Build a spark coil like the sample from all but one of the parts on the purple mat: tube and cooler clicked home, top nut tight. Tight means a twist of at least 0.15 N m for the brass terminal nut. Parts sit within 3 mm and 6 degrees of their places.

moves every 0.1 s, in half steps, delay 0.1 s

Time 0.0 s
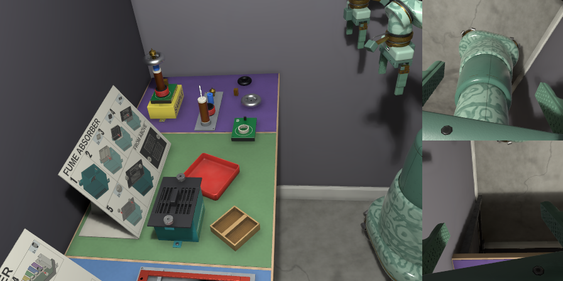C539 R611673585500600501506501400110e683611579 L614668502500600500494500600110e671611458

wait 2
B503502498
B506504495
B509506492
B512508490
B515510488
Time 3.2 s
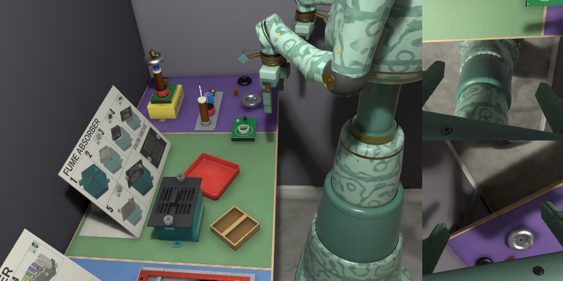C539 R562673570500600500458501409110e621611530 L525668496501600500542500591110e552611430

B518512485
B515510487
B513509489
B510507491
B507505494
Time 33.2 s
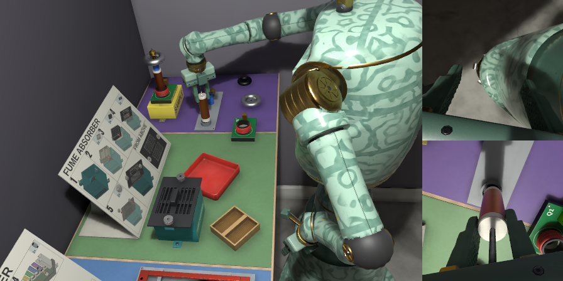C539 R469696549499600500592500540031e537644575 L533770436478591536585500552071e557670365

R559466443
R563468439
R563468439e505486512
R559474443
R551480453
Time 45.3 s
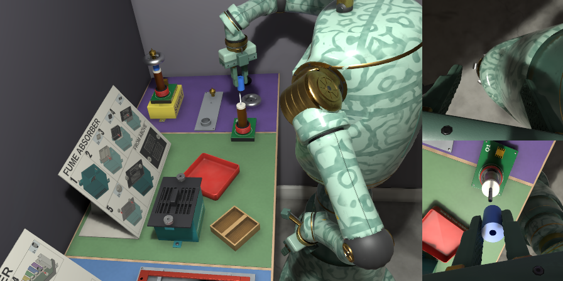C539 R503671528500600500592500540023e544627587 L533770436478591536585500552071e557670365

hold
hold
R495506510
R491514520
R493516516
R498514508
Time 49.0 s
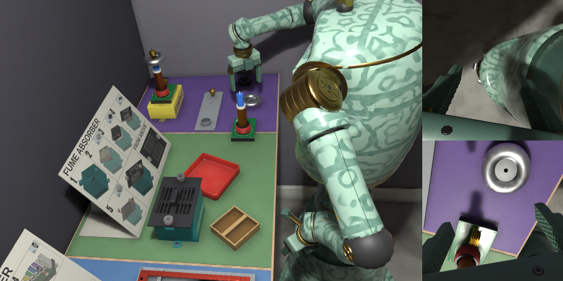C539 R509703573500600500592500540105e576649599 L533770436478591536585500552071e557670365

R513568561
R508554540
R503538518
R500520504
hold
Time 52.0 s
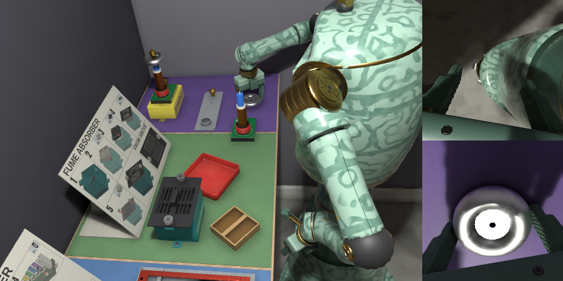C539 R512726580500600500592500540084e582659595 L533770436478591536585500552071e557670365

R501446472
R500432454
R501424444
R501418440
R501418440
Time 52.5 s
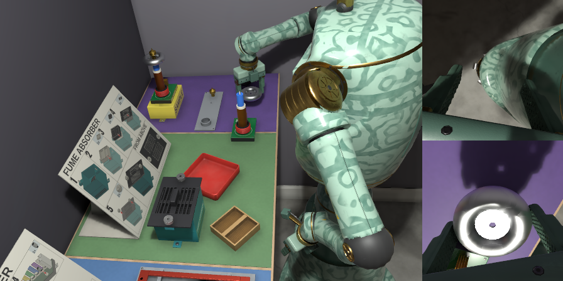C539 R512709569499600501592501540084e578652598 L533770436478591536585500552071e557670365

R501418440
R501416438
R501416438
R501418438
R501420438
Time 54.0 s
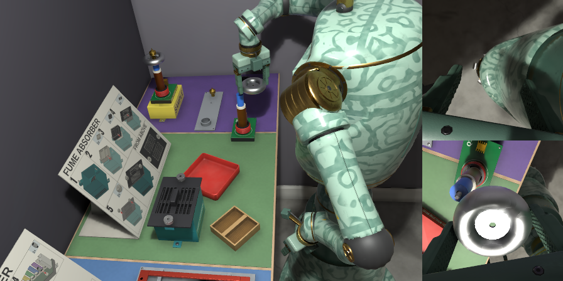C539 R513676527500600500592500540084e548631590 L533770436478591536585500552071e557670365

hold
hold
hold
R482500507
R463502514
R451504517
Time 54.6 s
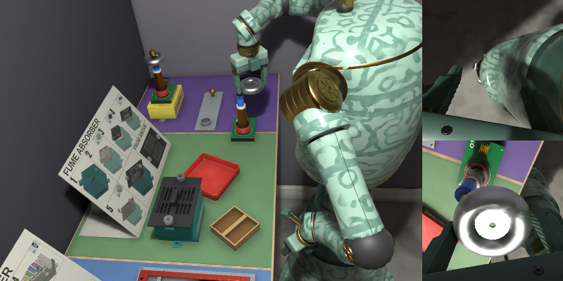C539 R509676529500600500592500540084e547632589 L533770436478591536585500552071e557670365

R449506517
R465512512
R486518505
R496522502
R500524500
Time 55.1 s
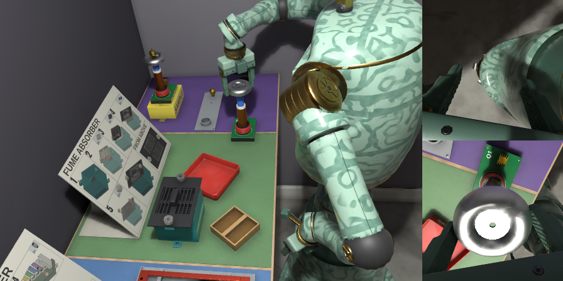C539 R501680531500600500592500540084e546635587 L533770436478591536585500552071e557670365

R502524500
R502524500e506526496
R502526500
hold
hold
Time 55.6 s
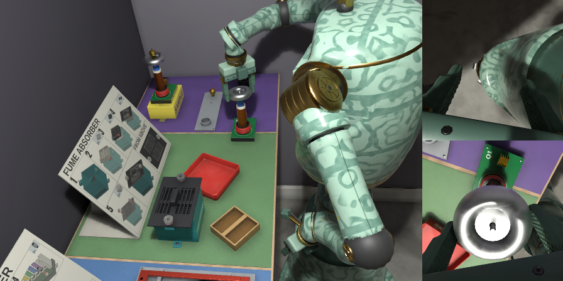C539 R501685531500600500592500540084e547640587 L533770436478591536585500552071e557670365

hold
R500498500
hold
hold
hold
R500500500500500500522
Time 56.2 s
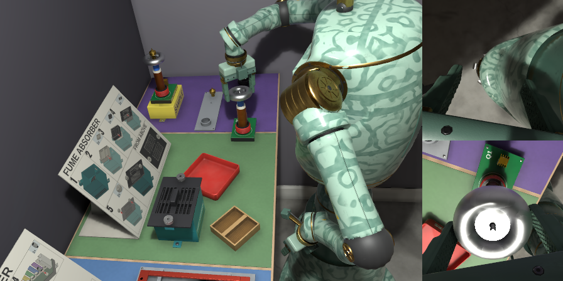C539 R501685531500600500592500540084e547640587 L533770436478591536585500552071e557670365

hold
hold
hold
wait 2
R500482500
R498462502500500500491
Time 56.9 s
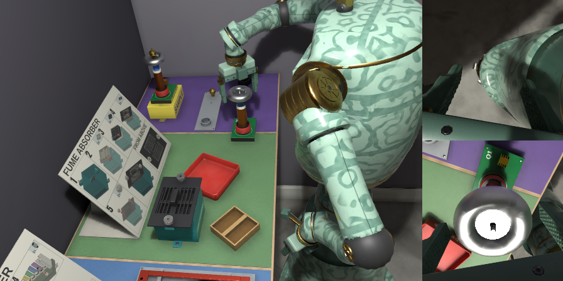C539 R501684531500600500592500540106e547638587 L533770436478591536585500552071e557670365

R495444510
R491438522500498500485
R479458551500496500500
R468486580500494500489
R461500596500494500500e527518517
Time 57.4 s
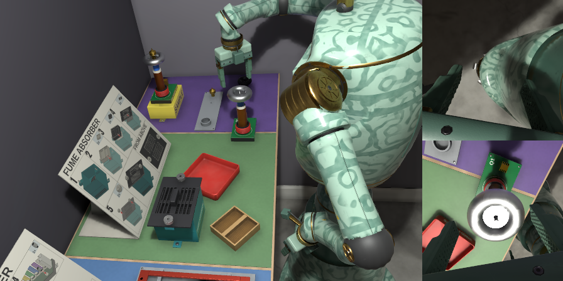C539 R498672540499600500591500542075e549630591 L533770436478591536585500552071e557670365

R459500598500494500489e519518511
R461500596e514514507
R461500596502496500491
R461508594502494502500
R461516590502494502494
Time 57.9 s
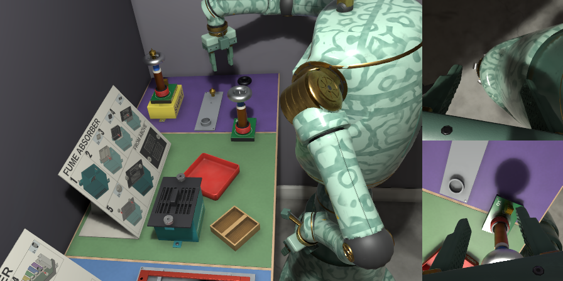C539 R487672566500600499589500546055e552634592 L533770436478591536585500552071e557670365

R466530582502496500500
R468544572502494502497
R473562565502494502500
R475574559502496502500
R477582555502496502500
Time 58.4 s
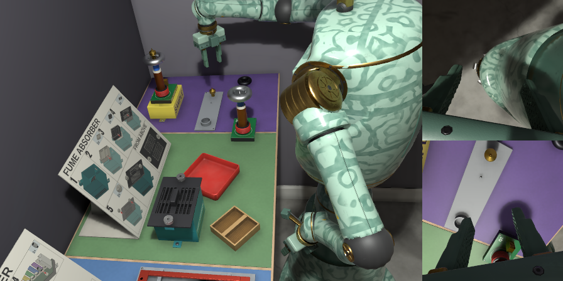C539 R478684587501600499586500551046e548642587 L533770436478591536585500552071e557670365

R477586551502494502496
R478584547502494502500
R480574543504496502500
R489558527504498502500
R493540512
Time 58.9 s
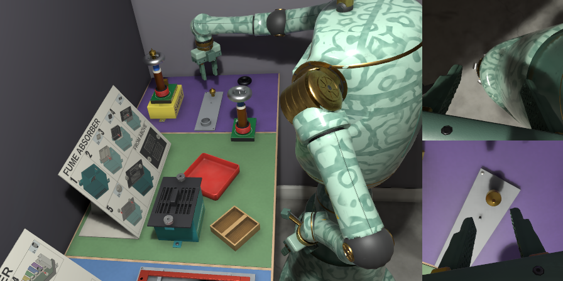C539 R473706600501600499584500554042e540646578 L533770436478591536585500552071e557670365

R498520504
R498506500
hold
hold
hold
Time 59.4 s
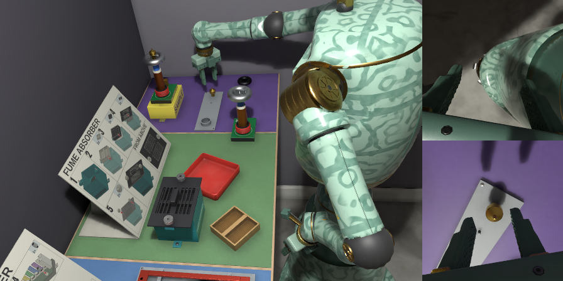C539 R472710601500600500584500555042e540646576 L533770436478591536585500552071e557670365

R504512494
R509526488
R509540488500498500500
R504548492
R502542496
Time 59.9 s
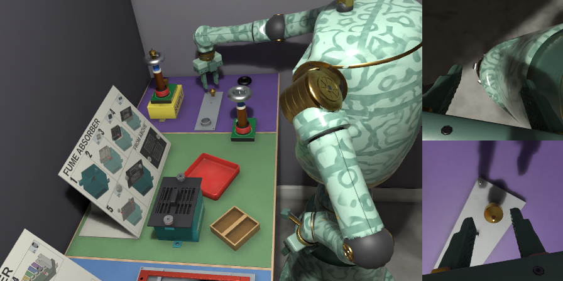C539 R474717599500600500583500555042e540650575 L533770436478591536585500552071e557670365

R502530498
R500516498
R500504500
hold
R502498502500500500460
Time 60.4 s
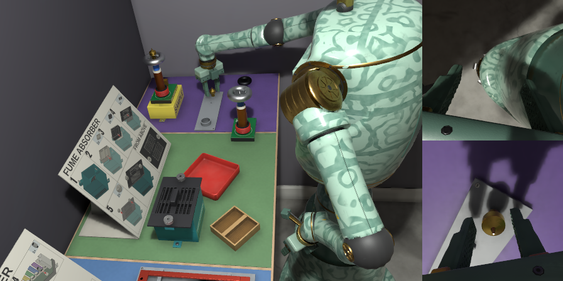C539 R473722599500600500583500555042e539651573 L533770436478591536585500552071e557670365

R502498500500500500460
R500500500500500500466
R500500500
hold
hold
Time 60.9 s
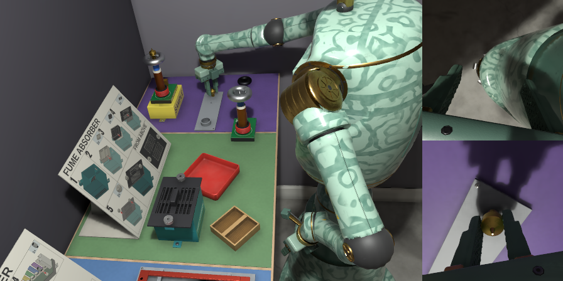C539 R474722599500600500583500555024e539651573 L533770436478591536585500552071e557670365

R500480500 L504478502504506502500
R502460496500498500500 L506456502508512504500
R509448478500488500500 L510430503510520505500
R518444463500476500500 L518410505514526507500
R523440451498468500500e540504538 L524398505516530507500
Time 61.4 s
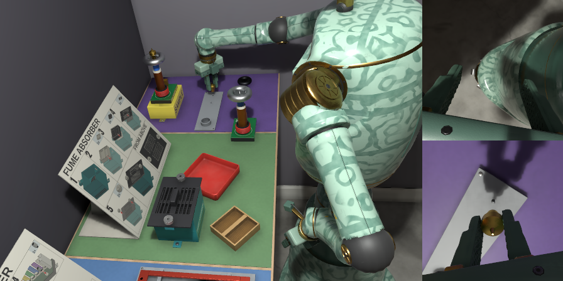C539 R475712595499600501578500563024e547653580 L535756437481587545592500540071e553661357

R527442443498464498500 L524392507518530505500
R527442443498462498500 L519396515520526505500
R527442443498462498500 L515404525522522507500
R527442443498464498500 L497422548528510507500
R527442441498464498500 L478438569532496508500
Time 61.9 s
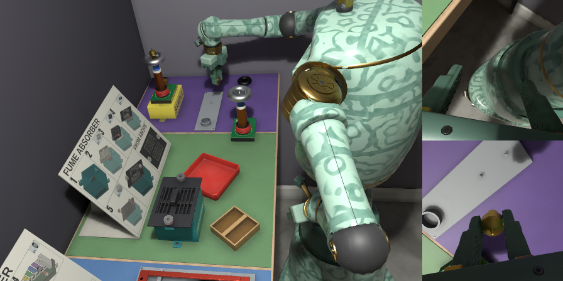C539 R483696580499600501552500586024e554651587 L539729443487576564598500520071e546645349

R525442441498462498500 L464444580534490508500
R525442443498462498500 L460444582534490508500
R527442443498462498500 L458452584528498507500
R525440441498462498500 L455460588520506505500
R525442441500462498500 L451468592512512503500
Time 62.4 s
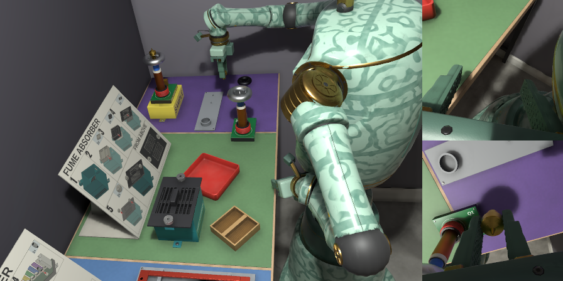C539 R490680564499600500518500598024e554643591 L528716466480555581597500524071e544659354

R525446441500462498500 L451474592506518500500
R527454439498464498500 L453476592504522500500
R529464435498462498500 L453476594504522500500
R532476430498462500500 L453478592504522500500
R534486426498464500500 L453476592504522500500
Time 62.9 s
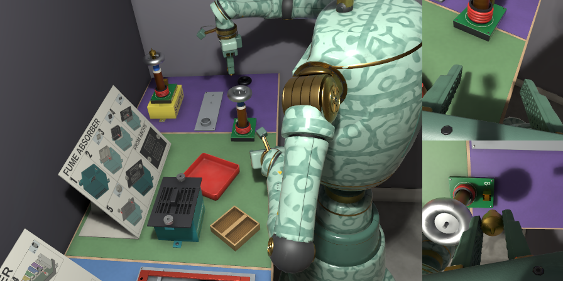C539 R498670546499600501483499598024e551635591 L515709492495550586600500506071e514675372

R532494428498464498500 L451476592504522498500
R529500435498468498500 L451474592504524498500
R520510457498480500500 L453476588502522500500
R511518479500490500500 L458478580502520500500
R504514492e498520494 L469482560502516500500
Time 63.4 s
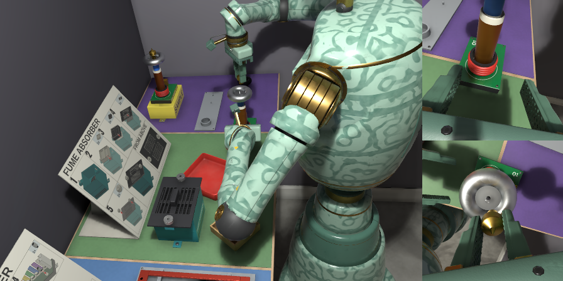C539 R504671533500600500460500592024e547637587 L502703516513547587599500485071e488674396

L476488539502510500500
L489494517
hold
L500500500
hold
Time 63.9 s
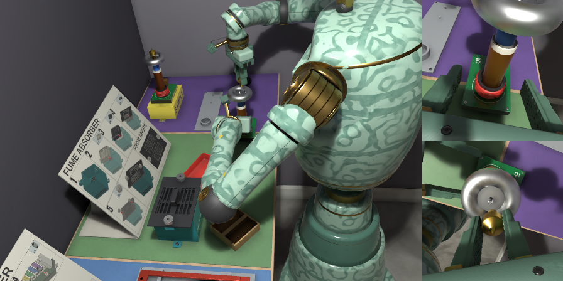C539 R504672532500600500460500592024e546638587 L499702522517546587598500481071e483671402

hold
hold
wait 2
R492508496 L505506510
R486516493 L511512521
R488516493 L515516529
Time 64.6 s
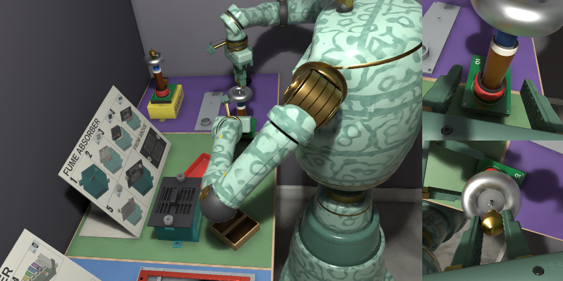C539 R502674532500600500460500592024e545640585 L500703524517546587598500481071e483673404

R494512496 L514520535498500500500
R500510498 L512520535
R500510500 L508516532
R500510500 L507514526
R502510498 L505510520
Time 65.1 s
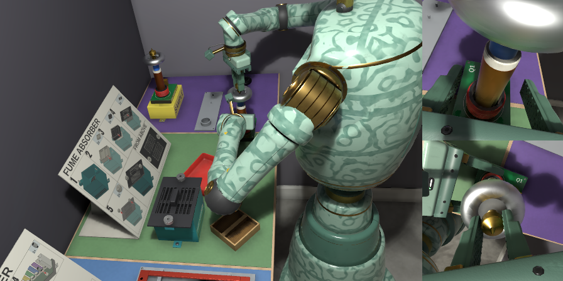C539 R501677531500600500460500592024e546643584 L503708533517547587598500481071e486678413

R502506500 L503506510
hold
hold
L500498500500500500460
L500498500500500500460
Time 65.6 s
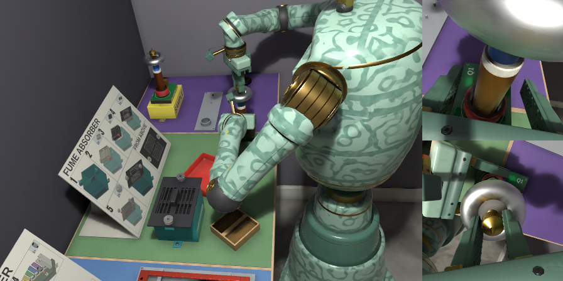C539 R501678531500600500460500592024e546644584 L503709534517547587598500481053e486678415

L500498500500500500467
R500502500
hold
hold
hold
hold
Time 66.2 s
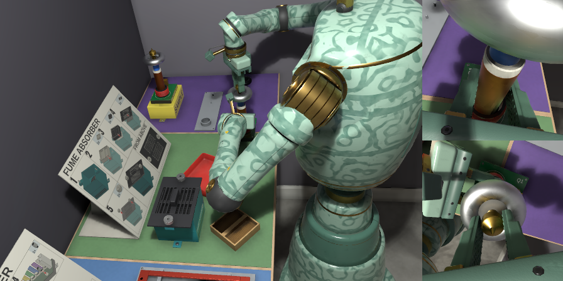C539 R501678531500600500460500592024e546644584 L503709534517547587598500481031e486678415

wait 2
R500502500500544500500
R500502500500588500500e501478510
R500502500500600500500
R500502500500602500500
R500502500500604500500
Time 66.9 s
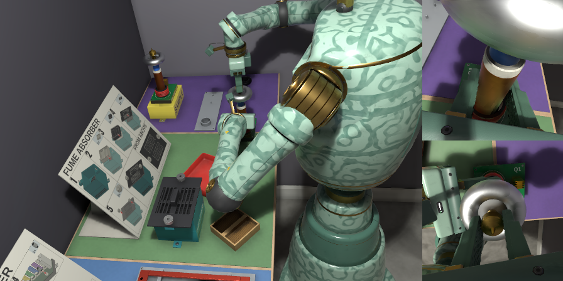C539 R501678531500600500520500598024e546637587 L503709534517547587598500481031e486678415

R500502500500602500500e500472506
R500502500500602500500
R500502500500604502500
R500502500500602500500
R500502500500602500500e498472502
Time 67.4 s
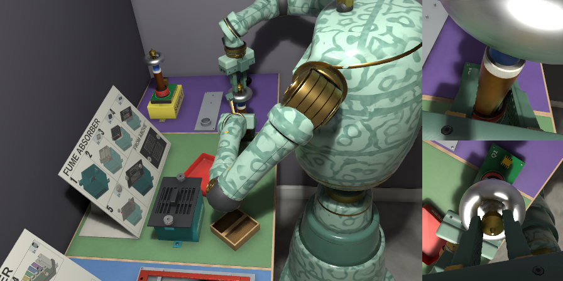C539 R502678531500600500593500537024e546627588 L503709534517547586598500481031e486678415

R500502500500602500500
R500502500500602500500
R500502500502602500500
R500502500502604500500
R500502502500602500500e500474498
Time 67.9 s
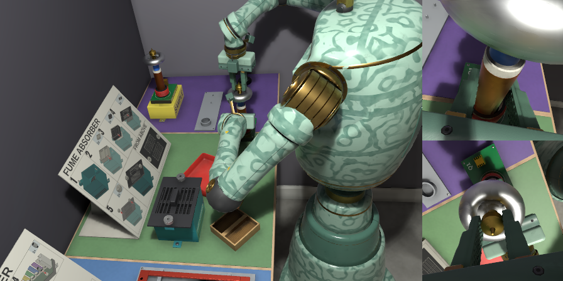C539 R501678531500600500583500444024e545618588 L503709534517547587598500481031e486678415

R500502502500602500500
R500502502500602500500
R500502500502602500500
R500502502502602500500
R500502502500602500500
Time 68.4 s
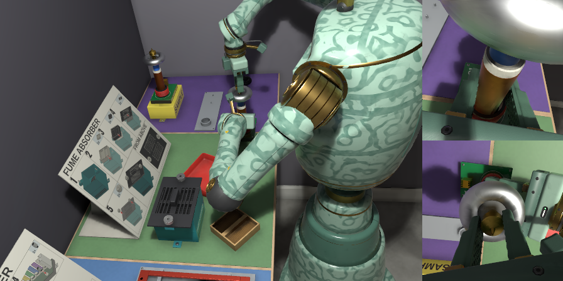C539 R502678531500600500500500400024e545609587 L503709534517547587598500481031e486678415

R500502502500602500500e498472492
R500502502502602500500
R500502502502602500500
R500502502502588500511
R500502502502514500500
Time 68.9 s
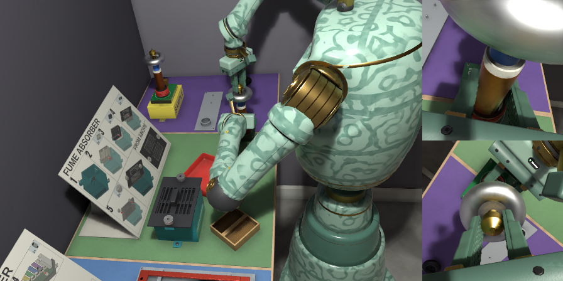C539 R502678531500600500418500443027e545600584 L503709534517547586598500481031e486678415

R500500500500436500500e501526510
R502498500500404500500
R502498500500398500500
R500500498500396500500
R500500498500396500500
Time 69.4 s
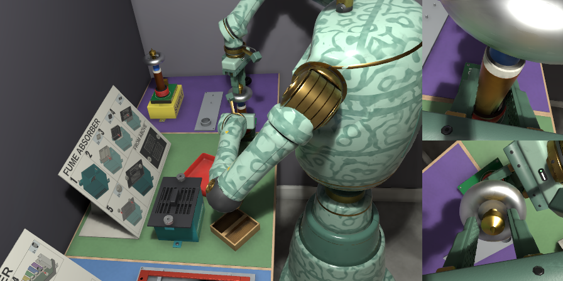C539 R501678531500600500468500405035e545608587 L503709534517547586598500481031e486678415

R500500500500398500500
R502500500500398500500
R502500500500398500500e502538506
R500500500500398500500
R500500500500396500500
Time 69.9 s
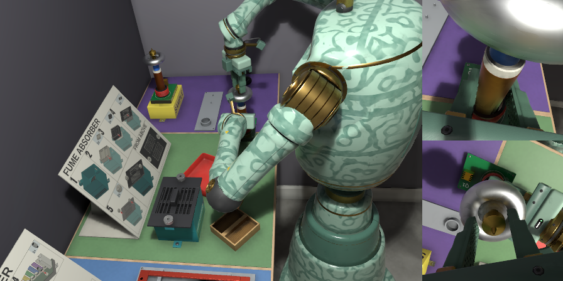C539 R501678531500600500561500421035e545618589 L503709534517547586598500481031e486679415

R500500498502398500500
R502500498502398500500
R502500498500396500500e502540498
R502500500500398500500
R500500500500398500500
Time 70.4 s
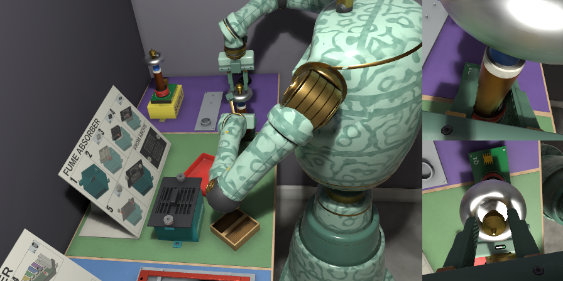C539 R501678531500600500600500508035e546627588 L503709534517547586598500481031e486678415

R500500498500396500500
R502500498500398500500
R502500500500398500500e502538494
R500500500500398500500
R500500500500398500500
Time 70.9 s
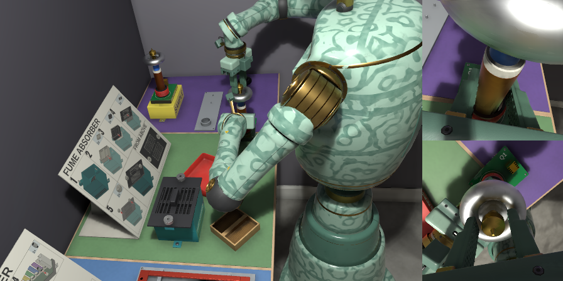C539 R501678531500600500548500588035e546636587 L503709535517547586598500481031e486678415

R502498498500398500500e501536490
R502498498500398500500
R500500498500398500500
R500500500500398500500e500522492
R502500500500398500500e502506498
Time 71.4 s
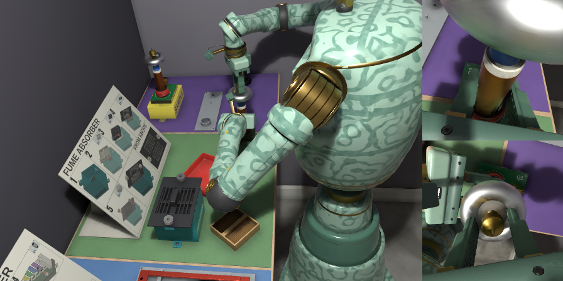C539 R501678531500600500453500588035e546644584 L503709534517547586598500481031e486678415

R502500500500398500500e500498500
R500500500500412500485e500500500
R500500498500484500500
R500498500500562500500
R500498500500598500500
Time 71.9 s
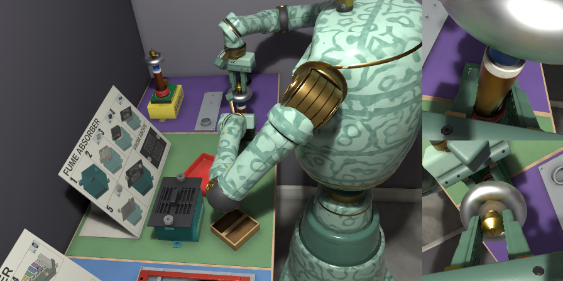C539 R501678531500600500415500553025e546642585 L503709534517547586598500481031e486678415

R500498500500604502495
R500498500500604502500e501472510
R500498500500602500500
R500498500500602500500
R500498500500604500500
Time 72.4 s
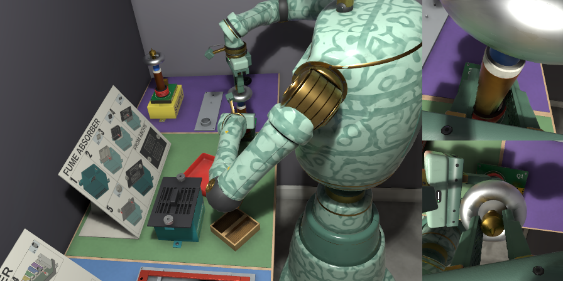C539 R501678531500600500497500600025e546632588 L503709534517547586598500481031e486678415

R500498500500602500500
R500498500500602500500
R500498500500602500500e498472502
R500498500500602500500
R500498500500602500500
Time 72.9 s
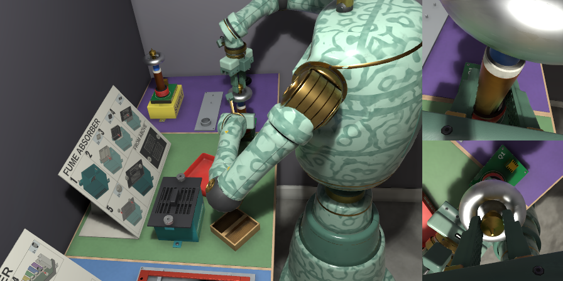C539 R501678531499600500582501557025e546623589 L503709534517547586598500481031e486679415

R500498500502602500500
R500498500502604500500
R500498500500604500500
R500498500500602500500e500474498
R500498500500602500500
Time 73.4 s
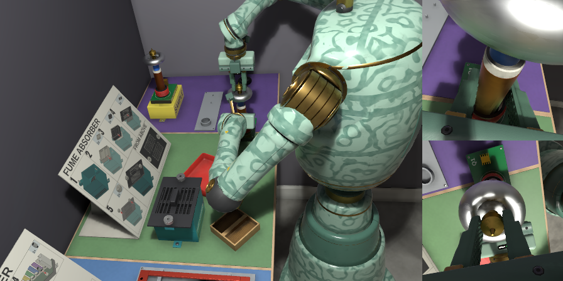C539 R501678531500600500593500463025e545614588 L503709535517547586598500481031e486678415

R500498500500604500500
R500498500500602500500
R500498500502602500500
R500498500502602500500
R500498502500602500500
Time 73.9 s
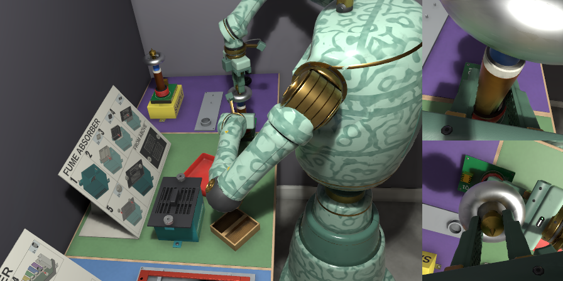C539 R501678531500600500520500402025e545604586 L503709535517547586598499481031e486678415

R500498502500604502500
R500498500502604502500
R500498500502602500500
R500498500500602500500
R500498500500596500500e501472488
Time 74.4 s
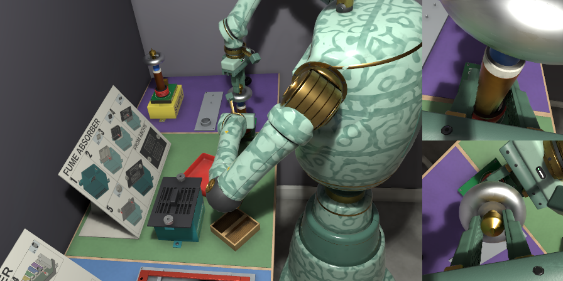C539 R501678531500600500429500429025e544594582 L503709535517547586598499481031e486678415

R500498500502558500500
R500498502502520500500
hold
hold
R500498500500454500510
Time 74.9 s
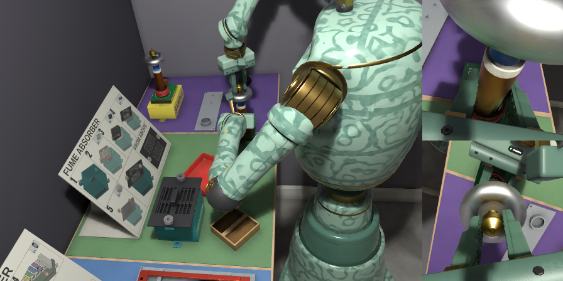C539 R501678531500600500408500460025e544592580 L503709535517547586598499481031e486678415

R500498500500412500500
R500498500500398500500
R502500498500398500500
R502500498500398500500
R502500500500400500500
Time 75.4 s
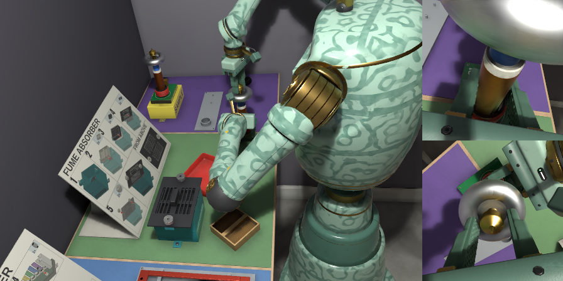C539 R501678531500600500467500406035e545601585 L503709535517547586598500481031e486678415

R502500500500400500500
R500500498500400500500
R500500498500398500500
R500500500500398500500
R502500500500400500500
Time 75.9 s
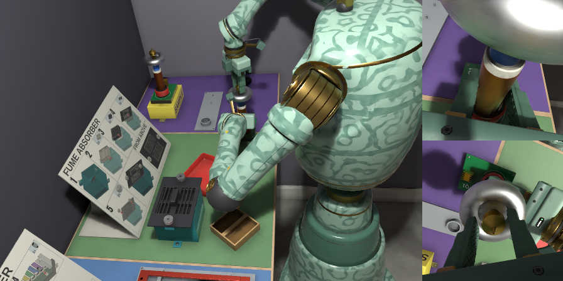C539 R501678531500600500559500419035e545610587 L503709535517547586598500481031e486678415

R502498498500400500500
R502498498500400500500
R500500500500400500500
R500500500500400500500e500538502
R500500498500398500500
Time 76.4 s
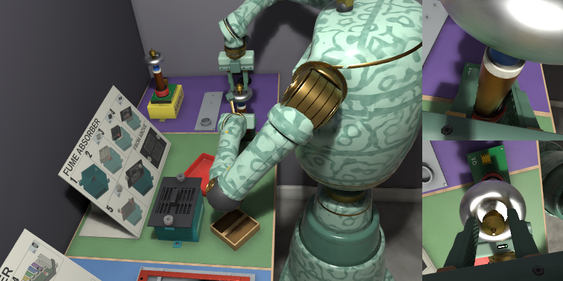C539 R501678531500600500600500503035e545619589 L503709535517547586598500481031e486678415

R500500498500398500500
R502500500500400502500
R502500500500400502500
R500500498500400500500
R500500498500400500500e498538492
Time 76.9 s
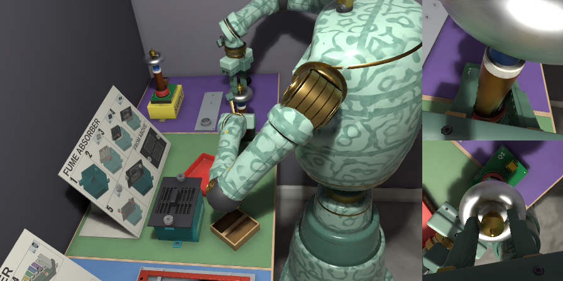C539 R501678531500600500554501584035e546628588 L503709534517547586598500481031e486678415

R502500498500400500500
R502500500500400500500
R500500500500400500500
R500500500500400500500
R502500498500398502500e501538488
